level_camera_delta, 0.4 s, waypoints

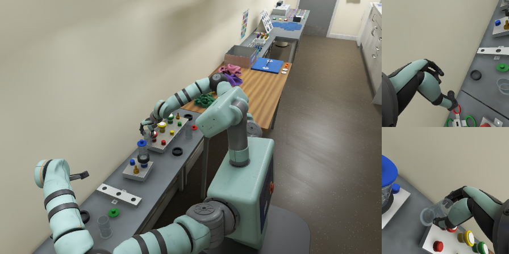R -212 815 1138, 0 100 0, -88 -1 48, 37, tips 13 14 104, 18 64 105, 3 63 105. L -415 688 611, 0 100 0, 64 0 -76, 29, tips 13 -11 91, 13 -68 92, 5 -36 62. Base. Camera 1764, 1 56 83, 100 -2 0

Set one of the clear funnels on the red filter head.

R511456567500500499485t501511498i500492499m500496499 L500500501500500500499t500500500i500499500m500500500 B500500500
